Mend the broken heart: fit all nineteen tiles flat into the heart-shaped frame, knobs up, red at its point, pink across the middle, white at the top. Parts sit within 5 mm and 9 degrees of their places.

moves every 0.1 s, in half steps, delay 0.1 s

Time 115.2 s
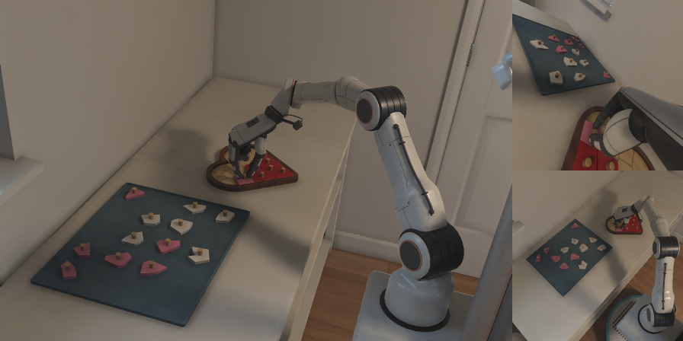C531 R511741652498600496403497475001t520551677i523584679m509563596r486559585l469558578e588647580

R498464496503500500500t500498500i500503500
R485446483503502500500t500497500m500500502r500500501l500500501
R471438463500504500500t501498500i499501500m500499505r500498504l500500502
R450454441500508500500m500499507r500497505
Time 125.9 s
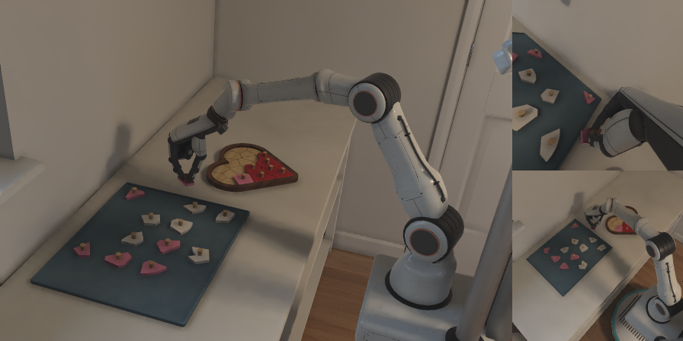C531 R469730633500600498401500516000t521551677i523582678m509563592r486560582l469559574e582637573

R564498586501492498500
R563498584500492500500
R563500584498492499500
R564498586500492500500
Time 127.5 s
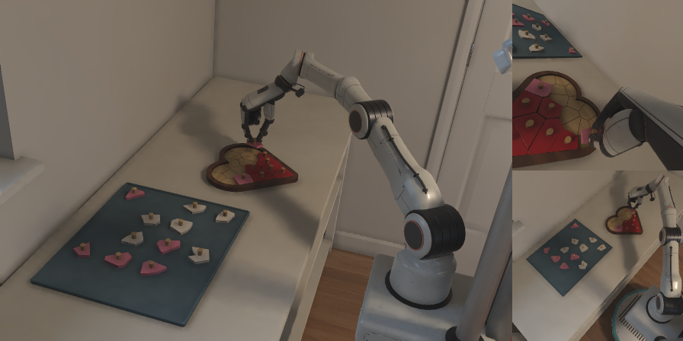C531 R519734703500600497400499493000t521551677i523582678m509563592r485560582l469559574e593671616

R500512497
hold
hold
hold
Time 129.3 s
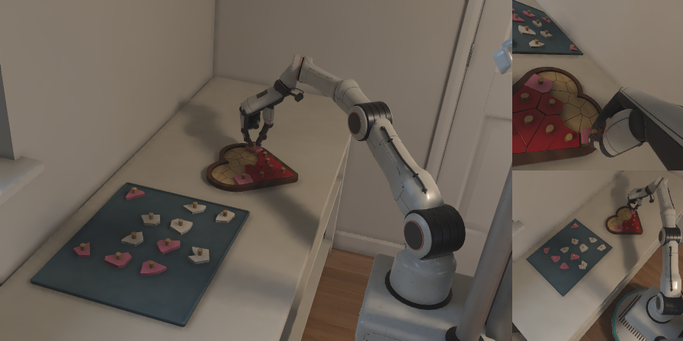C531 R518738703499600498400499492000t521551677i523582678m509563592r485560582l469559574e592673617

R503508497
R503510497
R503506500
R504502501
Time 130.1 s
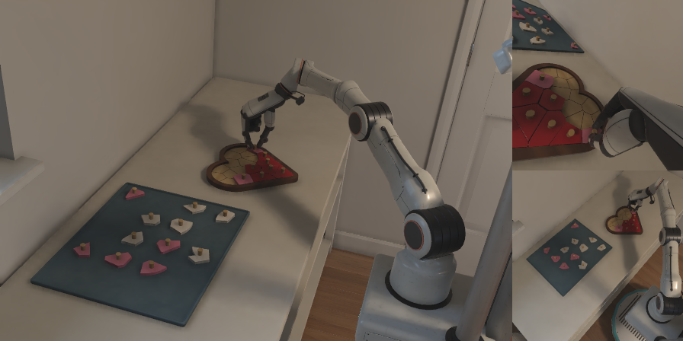C531 R519741703499600498400499492000t521551677i523582678m509563592r485560582l469559574e593673617

R501498498
hold
Rt501504499i500497499
R500496497t500501500i500499500
R500494497t500499500i500501500
Rt500499500i500501500
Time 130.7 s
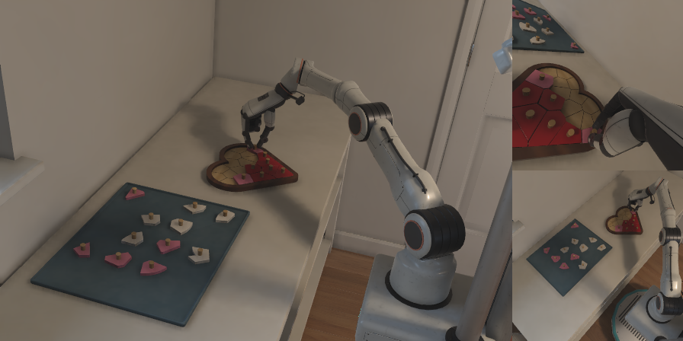C531 R519741704499600498400499492000t522551677i523583678m509563592r485560582l469559574e593673617

R501494496t500498500i500502500
R501484496t500498500i500502500
R498468496t500498500i500502500
R487448487m500498504r500498503l500499502
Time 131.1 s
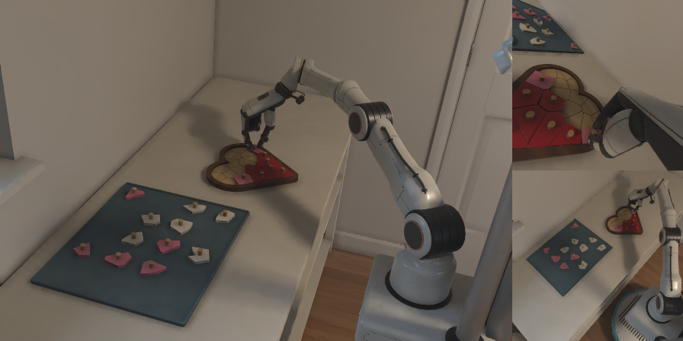C531 R519739703499600498400499492004t521549677i523585679m509563592r485560582l469559574e593673617

R473438473500502500500i499501500m500497506r501497505
R450450454501506498500m500497506r501496506l501497505
R431474436501508498500m499501508r500499507l501499504
R420492427500508500500r500501505
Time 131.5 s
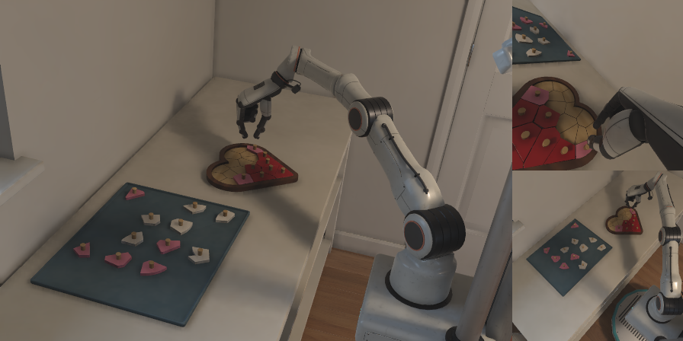C531 R513729698500600498400499494004t521548677i522586679m510560597r486557587l469557577e591667613

R423496430502508501500m499502505r500501505l501500502
R420496430502508501500m500500503l500500502
R421496429502508501500m500500502l500500502
R421498429502508501500l500500503
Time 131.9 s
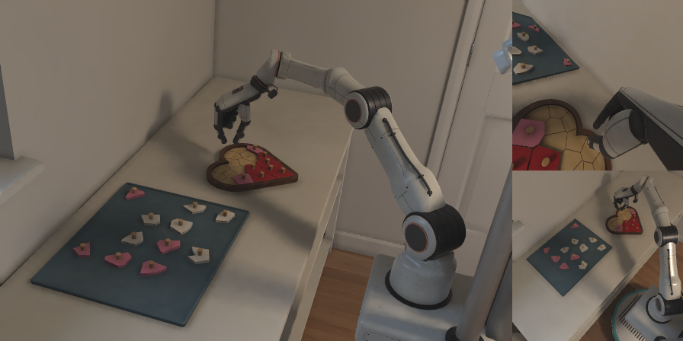C531 R495728683500600499400500500005t521548677i522586679m509562604r486557593l469556581e585656603

R423498430502508501500
R422496431502508501500
R422496431502508501500l501499501
R423496430502508501500
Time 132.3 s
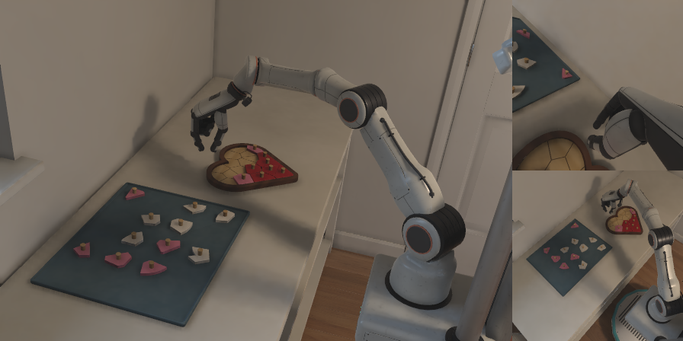C531 R478728668500600499400500507005t521548677i522586679m509562605r486557594l469556584e579652594

R421498429502508501500
R423498430502508501500
R423498430500508500500
R422498431502508501500
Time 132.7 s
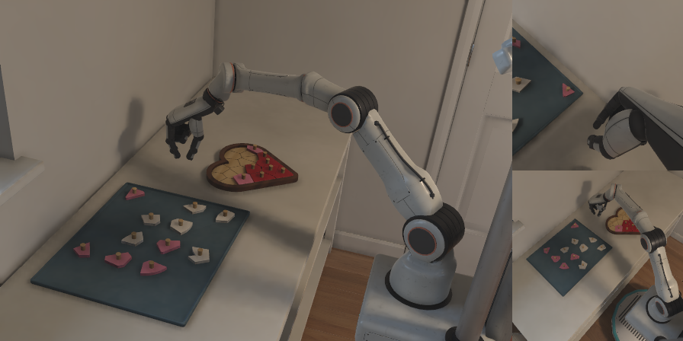C531 R461728652500600500401500513005t521548677i522586679m509562605r486557594l470555585e572652587

R422498431502508501500
R422498431502508501500
R425500434502508501500
R435504440500506503500
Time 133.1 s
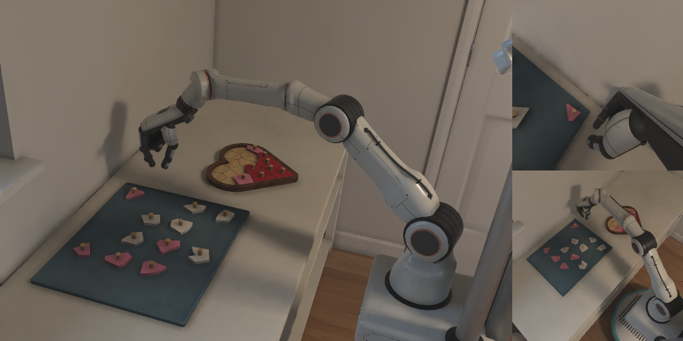C531 R443728637501600500402501520005t521548677i522586679m509562605r486557594l470555585e563657581

R448508453500506503500
R467514471
R484518485
hold
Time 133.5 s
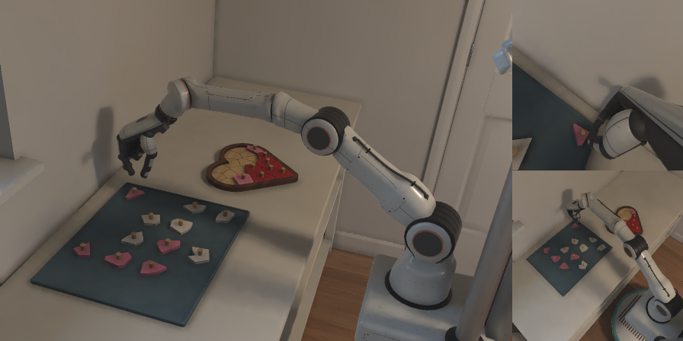C531 R431730627501600500403501524005t521548677i522586679m509562605r486557594l470555585e557663577

hold
hold
hold
hold
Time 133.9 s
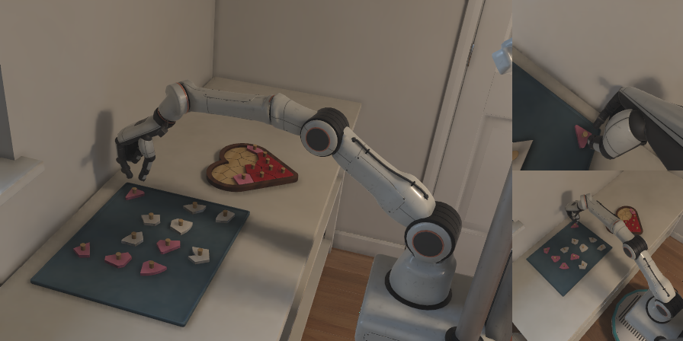C531 R431731626500600500403500524005t521548677i522586679m509562605r486557594l470555585e556663577

hold
hold
R503500503
hold
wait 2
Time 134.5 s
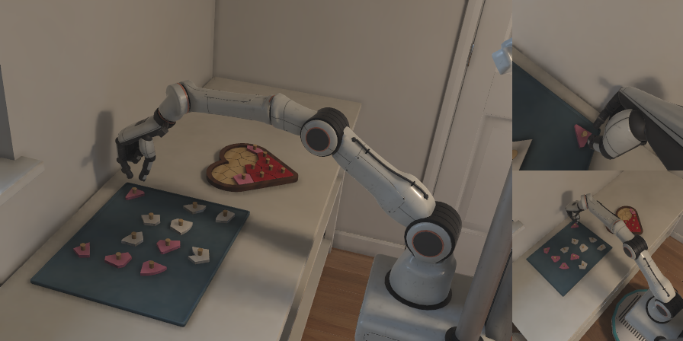C531 R431732627500600500403500524005t521548677i522586679m509562605r486557594l470555585e556663577

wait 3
R501504493
R499514486
R499522486
R499526492
R501526496
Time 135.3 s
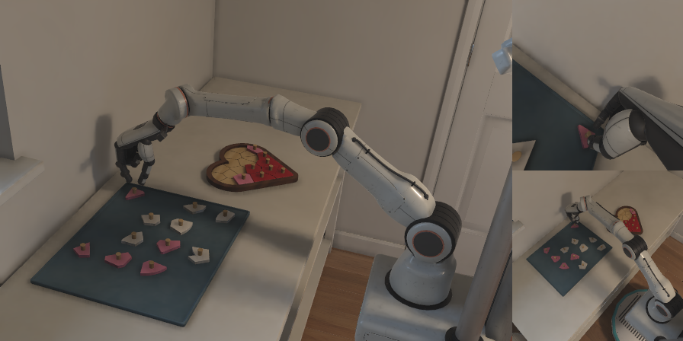C531 R430735625500600500403500524005t521548677i522586679m509562605r486557594l470555585e556663576

R501526498
R503520500
R503516500
R503508500
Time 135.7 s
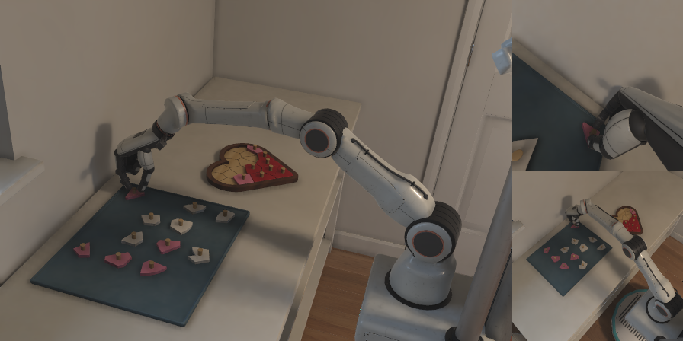C531 R430741624500600500403500524005t521548677i522586679m509562605r486557594l470555585e556664576

hold
R500498500
Rt500506500i501493500
hold
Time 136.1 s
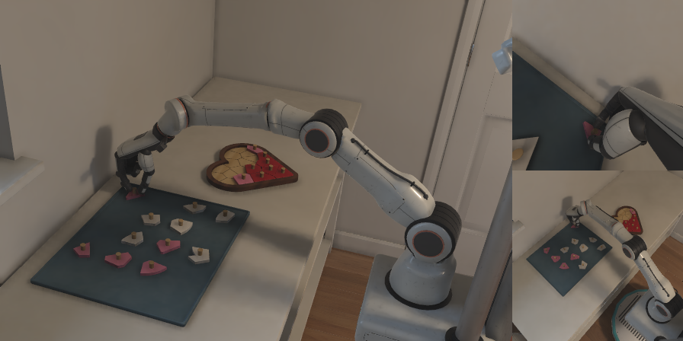C531 R430742624500600500403500524005t521548677i522586679m509562605r486557594l470555585e556664576

Rt500506500i501493500
Rt500503499i500495499
Rt501506498i501492497m500500497r500501497l500501498
Rt501507497i502491496m500500495r500500496l501500496
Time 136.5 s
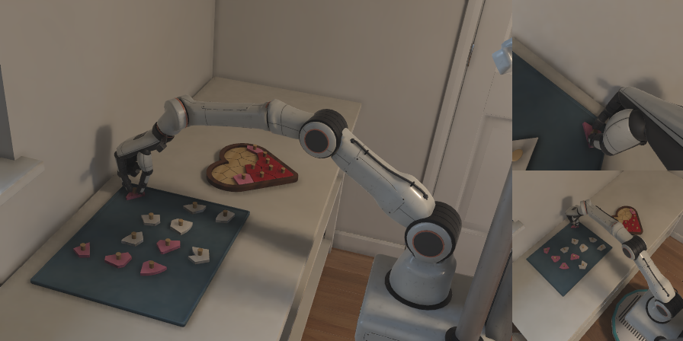C531 R430742624500600500403500524000t521551678i522582680m509562605r486557594l470555585e556664576

R503494500r500500496l501501496
R503486500i501492498m500500495r500500496l501501496
R503470500m500500496r500500496l501501496
R501454498m500500496r500500496l500501497
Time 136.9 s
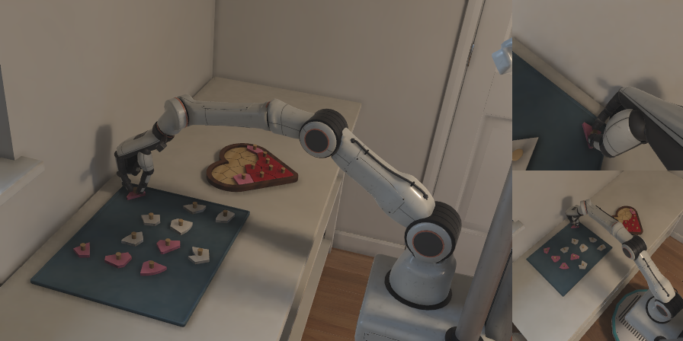C531 R430741624500600500403500524000t521551677i523581678m509562600r486557589l470556580e556664576

R501450498t501505499i501495498m500500496r499501496l500501497
R501460498r499502498
R503476500i500496499m500500499l500500501
Ri500496499m500500501r500501501
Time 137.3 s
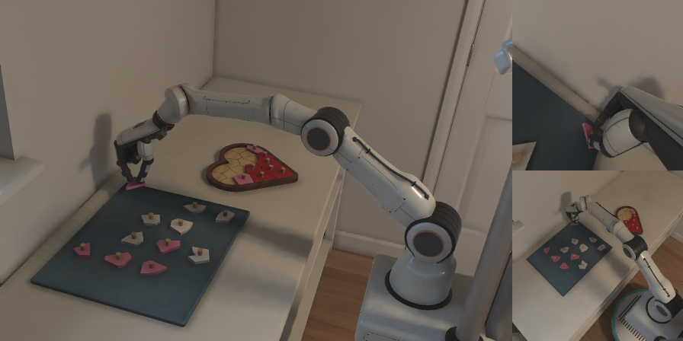C531 R430733624500600500403500524000t521550677i523581679m509562595r486558584l470558576e556662576

Rm500500502
hold
hold
R512498507500504500500
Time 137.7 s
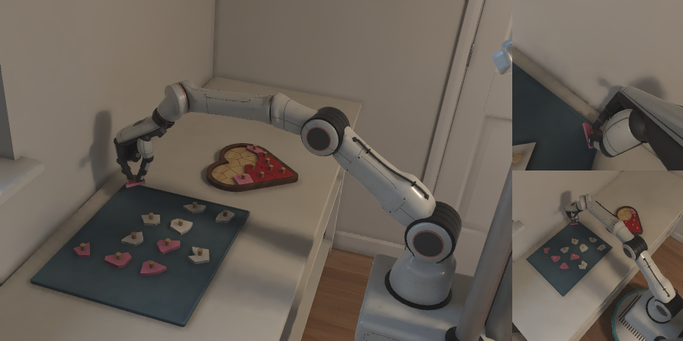C531 R430731624500600500403500524000t522551677i522582679m509562596r486559585l469557577e556662576

R526498519500508500500
R546496535499514502500
R565496547499520502500
R580496557500524500500
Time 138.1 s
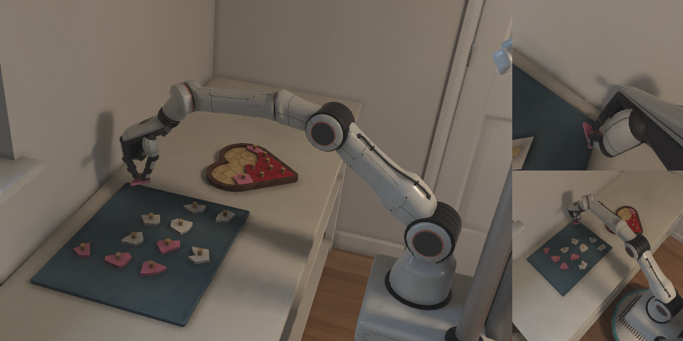C531 R435731628500600500404500530000t522551677i522582679m509562596r486559585l469557577e560657576

R583496560500526500500
R585498561500526500500
R585498561501526498500t500506498i501494498
R585498561501528498500m500500499
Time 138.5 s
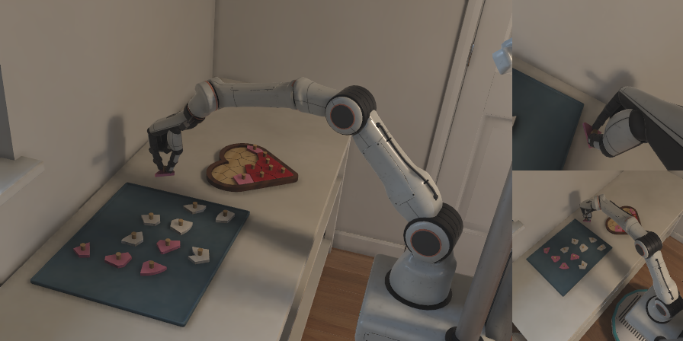C531 R453731641498600499412499547000t522551677i522582679m509562596r486559585l469557577e571646576

R585498561501526498500t500507498i501493498m500500498r500501499l501500499
R585498561500526497500m500501497r500501498l501500498
R583498562500526497500i501493498m500501497r499501497l500501497
R583498562501526498500
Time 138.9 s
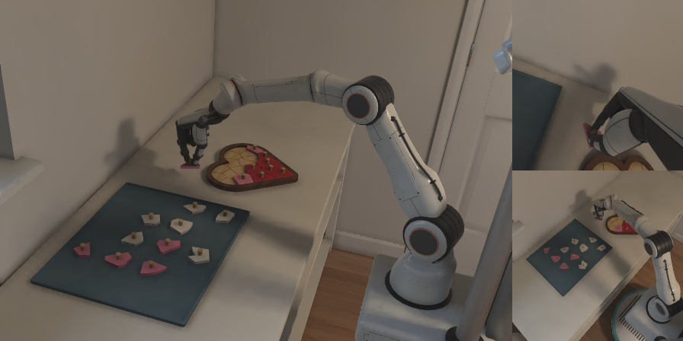C531 R471731655498600499423499564000t521551677i523581679m509563595r486559584l470558577e580640577

R585498561501526498500t501508498m500500498
R585498561500526497500
R583498562500526497500
R583498562501528498500
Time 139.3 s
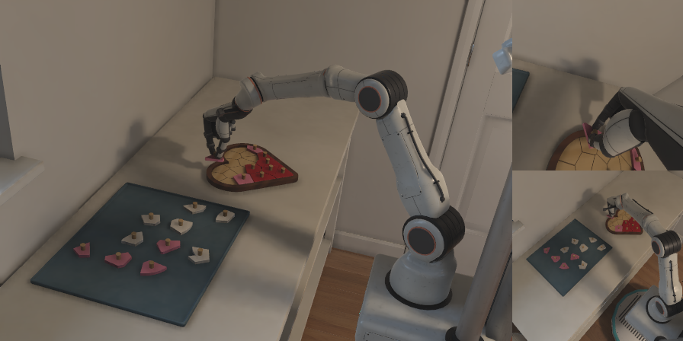C531 R489731669498600499438499578000t521551677i523581679m509564592r485560582l469559575e587636578

R583498560501528498500
R581498558501526498500
R574502555501522498500
R562516545501518498500
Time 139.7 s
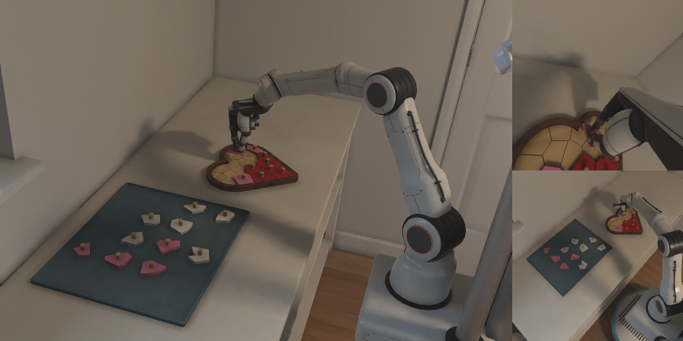C531 R505730681497600499453499588000t521551677i523581679m509564592r485560582l469559575e592635580

R542526531501514498500
R521528515
R507522503501502498500
R501512498t501506498i501494498r500501499
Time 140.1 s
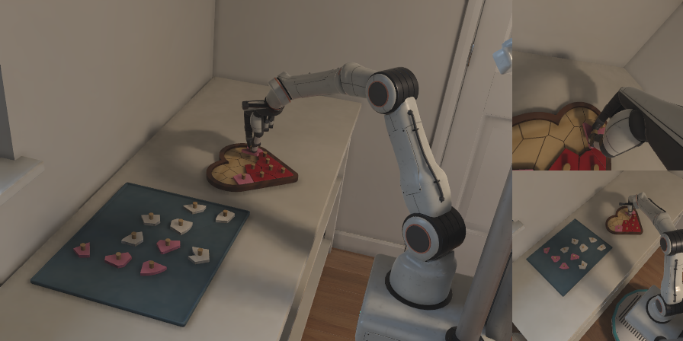C531 R517736690497600499465499594000t521551677i523581679m509564592r485560582l469559575e594636583

Rt501505499i501495499m500499501r500500501l501499501
Rm500499503r500499502l501499502
Rm500499503r500499503
Rm500500503l501500502
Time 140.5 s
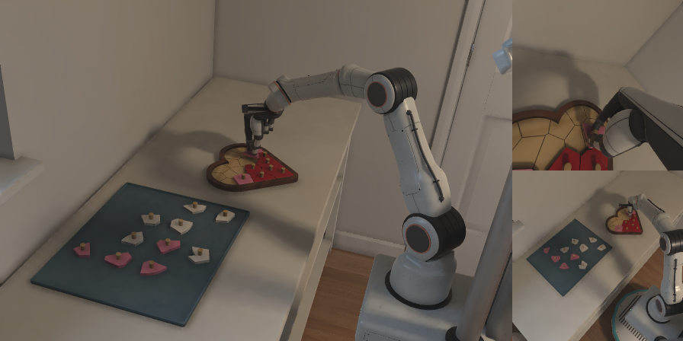C531 R517737690497600500465499594000t521551677i523581679m509563593r486559583l469558576e593636584

hold
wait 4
R501498496
hold
hold
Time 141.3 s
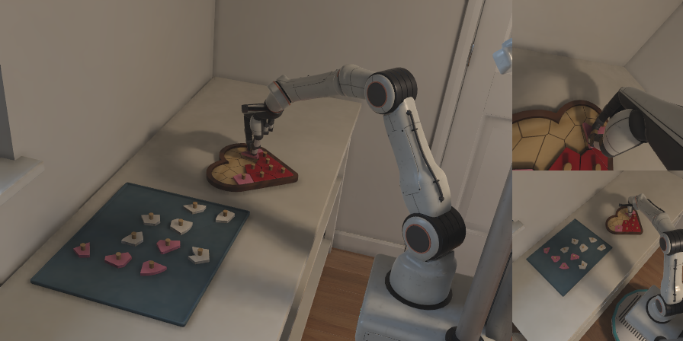C531 R517737690498600500465499594000t521551677i523581679m509563596r486559585l470558577e593636584

hold
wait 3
R500498500500502500500
R500500500500504500500
R501504498501504498500
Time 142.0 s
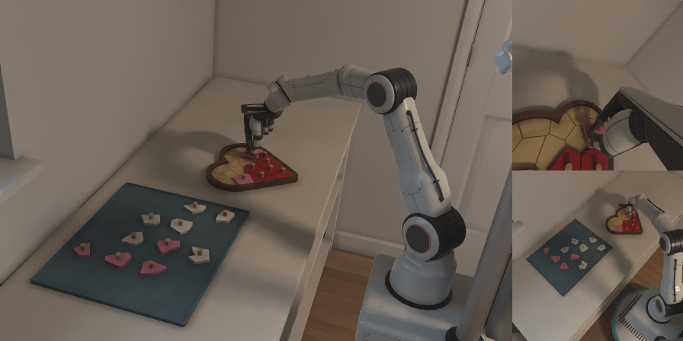C531 R516738690497600500466499594000t521551677i523581679m509563596r486559585l470558577e593636584

R501506498
R501508498
R501508498
R504506498
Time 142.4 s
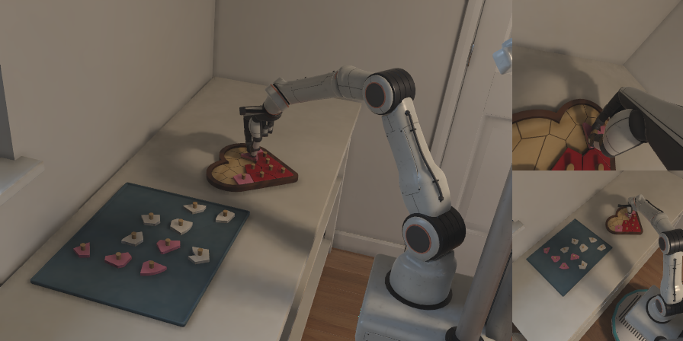C531 R516740690498600500467499594000t521551677i523581679m509563596r486559585l470558577e592637584

R506502499
R506500502
R506500502
hold
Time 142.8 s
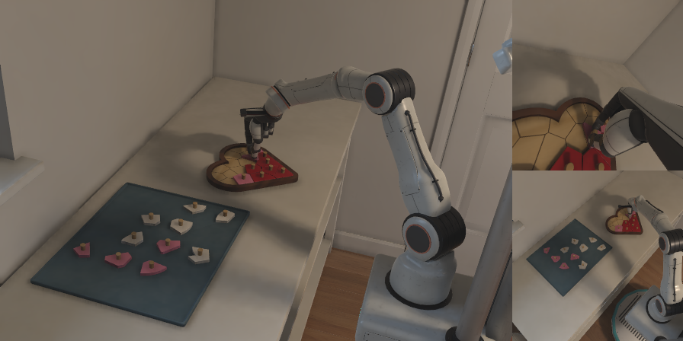C531 R517741690498600500467499594000t521551677i523581679m509563596r486559585l470558577e592637584

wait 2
R501498498t500502499i500498499
R500496497t500499500i500499500
Ri500501500
R501492498t500499500i500502500
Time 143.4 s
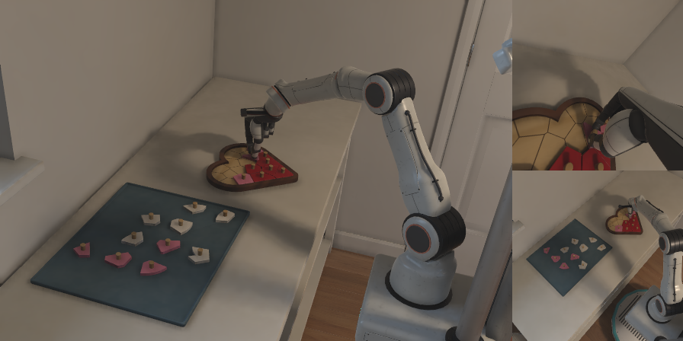C531 R517741690498600500467499594001t522550677i523582679m509563596r486559585l470558577e592637585

R501482498t500498500i500503500
R498466496t500497500i499503500
R491446482500494500500t500497500i499505500m500500501r500500501l500500501
R481438464500486500500t500499500i499503500m500500503r500500503l500499502
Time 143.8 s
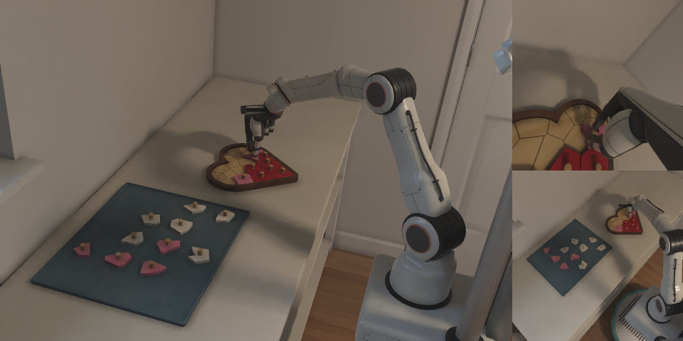C531 R517737690498600500467499594005t521547677i523584679m509563596r486559585l470558577e593636584

R465454438500476500500i500501499r500500504
R453478415500468500500i500499499m500500503l500500502
R448492409500464500500t500501500m500500503r500500503l501500502
R446496408500464500500m499500503r500500503l501500502
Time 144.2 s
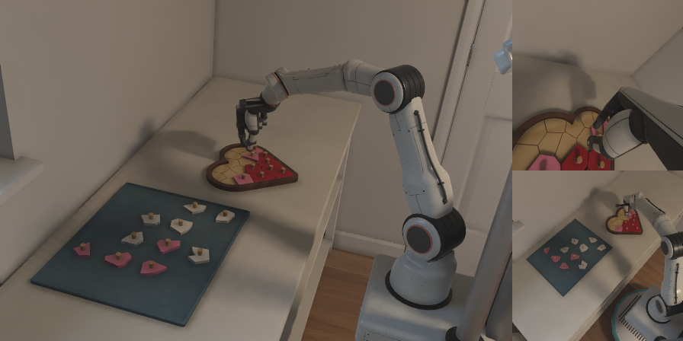C531 R510728678498600501452499588007t521546677i522586678m509563600r486559589l469557580e595632576

R445498406500464500500m499500503l500500502
R447500406497464500500m500500503r500499502l500500502
R446498408497464500500
R446500408499464502500m500499502r500499501l501499501
